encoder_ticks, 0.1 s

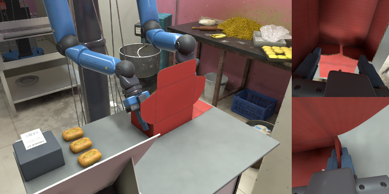R joints -18 3 88 -12 -54 20, 567 -94 77, 61 2 -79, 3 -100 0, 10. L joints -13 17 83 0 -101 -76, 528 109 115, 0 1 -100, -100 -1 0, 83. Torso joints 845. Base. Camera 1125 -506 604, -70 51 -50, 59 81 0
1839,2078,3045,1908,1432,2280,10,1895,2246,2995,2045,900,1184,83,845,0,0,2048

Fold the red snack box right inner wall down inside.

1838,2084,3025,1899,1442,2294,0,1897,2252,2976,2049,903,1180,83,844,0,0,2048
